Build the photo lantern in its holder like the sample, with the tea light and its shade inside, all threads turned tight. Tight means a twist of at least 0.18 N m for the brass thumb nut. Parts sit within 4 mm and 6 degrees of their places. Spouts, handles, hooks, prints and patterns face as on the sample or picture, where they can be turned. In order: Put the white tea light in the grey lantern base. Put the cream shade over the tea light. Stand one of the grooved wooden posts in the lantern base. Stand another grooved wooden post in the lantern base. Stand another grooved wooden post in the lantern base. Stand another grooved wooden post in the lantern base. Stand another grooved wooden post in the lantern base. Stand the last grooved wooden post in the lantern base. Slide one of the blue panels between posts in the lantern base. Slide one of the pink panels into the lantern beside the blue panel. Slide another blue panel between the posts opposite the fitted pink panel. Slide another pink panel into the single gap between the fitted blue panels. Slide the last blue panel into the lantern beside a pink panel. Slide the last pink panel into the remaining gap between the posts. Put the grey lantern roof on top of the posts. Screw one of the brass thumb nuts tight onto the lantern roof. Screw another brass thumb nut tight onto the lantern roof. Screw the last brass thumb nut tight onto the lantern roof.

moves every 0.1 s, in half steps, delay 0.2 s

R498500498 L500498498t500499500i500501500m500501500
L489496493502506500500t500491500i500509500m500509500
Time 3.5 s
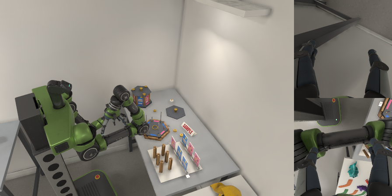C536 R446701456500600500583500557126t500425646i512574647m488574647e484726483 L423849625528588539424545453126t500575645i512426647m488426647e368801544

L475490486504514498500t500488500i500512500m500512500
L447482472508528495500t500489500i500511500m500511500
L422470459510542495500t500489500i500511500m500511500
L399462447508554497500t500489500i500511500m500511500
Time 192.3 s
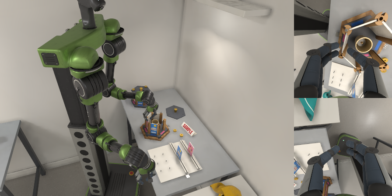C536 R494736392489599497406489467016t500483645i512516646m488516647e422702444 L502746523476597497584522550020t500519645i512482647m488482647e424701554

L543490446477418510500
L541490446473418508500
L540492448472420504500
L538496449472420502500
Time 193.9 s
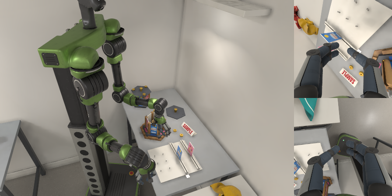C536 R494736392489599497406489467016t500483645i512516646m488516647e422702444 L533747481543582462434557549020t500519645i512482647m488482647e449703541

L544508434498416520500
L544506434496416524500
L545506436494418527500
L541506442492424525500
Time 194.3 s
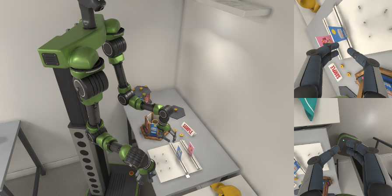C536 R494736392489599497406489467016t500483645i512516646m488516647e422702444 L541749470546587484413548509020t500519645i512482647m488482647e462700530

L536504451492434521500
L525502466493452515500
L514500481495470508500
L505500494496486504500
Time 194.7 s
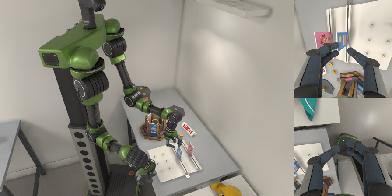C536 R494736391489599497406489467016t500483645i512516646m488516647e422702444 L547750461538592498411536471020t500519645i512482647m488482647e473694520

hold
hold
hold
hold
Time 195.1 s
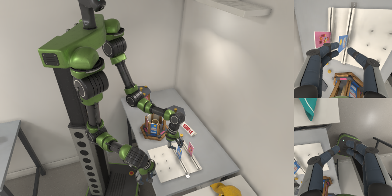C536 R494736392489599497406489467016t500483645i512516646m488516647e422702444 L548750460536593499413534465020t500519645i512482647m488482647e475694519

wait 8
L513502507497500508500
L525506512493502517500
L536518517490504525500
L536528517490504527500
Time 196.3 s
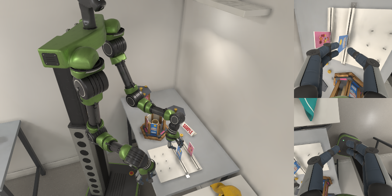C536 R494736391489599497406489467016t500483645i512516646m488516647e422702444 L549751460534594498412532465020t500519645i512482647m488482647e478692519

L525536512492504523500
L513538507493502517500t500496500i500504500m500505500
L502528504i500505500
L496516502t500496500i500505500m500505500
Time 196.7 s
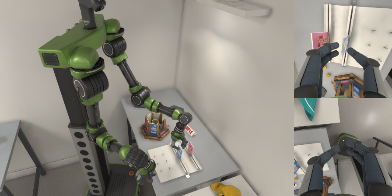C536 R494736391489599497406489467016t500483645i512516646m488516647e422702444 L555756462520598493407516466020t500519645i512482647m488482647e487687517

Lt500495500i500505500m500506500
L498502502i500505500m500505500
Lt500495500i500505500m500506500
L500502502t500495500i500505500m500506500
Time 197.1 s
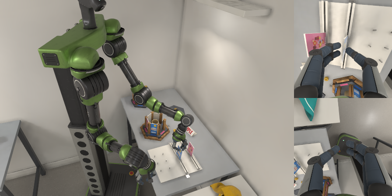C536 R494736391489599497406489467016t500483645i512516646m488516647e422702444 L555759462518598491407514466008t500514645i512488647m488489647e488687517

Lt500495500i500505500m500505500
Lt500497499i500503499m500504499
Lt500489494i500509495m500510494
Lt500482489i500515492m500516491
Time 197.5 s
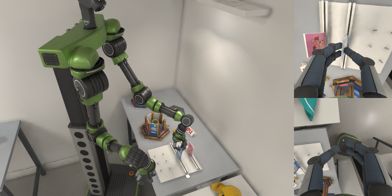C536 R494736392489599497406489467016t500483645i512516646m488516647e422702444 L555760462518598491407514466001t500510646i512492647m488492648e488686517

Lt500480489i500516492m500517491
hold
Lm500517491
hold
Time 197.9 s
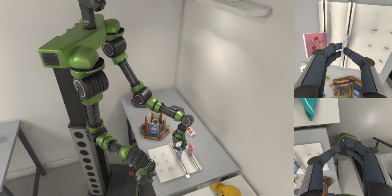C536 R494736391489599497406489467016t500483645i512516646m488516647e422702444 L555760462518598491407514466000t500508644i512493646m488493646e488686517

L498494502
L498488502500500498500
L496474504501502492500
L495462506505506486500
L489454515508516479500
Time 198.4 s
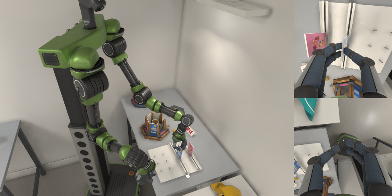C536 R494736391489599497406489467016t500483645i512516646m488516647e422702444 L555758462519598491407515466000t500508644i512493646m488494646e487687517

L484456529512532471500
L480462542513548463500
L477466554514560459500
L475470560512566457500
